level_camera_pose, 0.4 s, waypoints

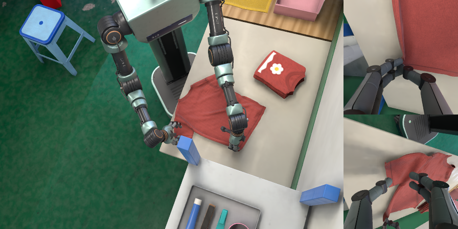R -235 1641 419, 37 87 33, -1 -35 94, 36, tips 0 -27 145, 12 26 146, -12 26 146. L 54 1648 333, -3 96 -27, 54 24 80, 0, tips 0 0 142, 12 -4 146, -12 0 144. Base. Camera 1695, -15 94 30, 99 16 0
R441910355537587533499465594036t500500500i500500500m500500500 L514912333497596473554524580000t500500500i500500500m500500500 B500500500

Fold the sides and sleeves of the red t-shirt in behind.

R441912356531592523514472595036 Lt500485490i500517490m500513493
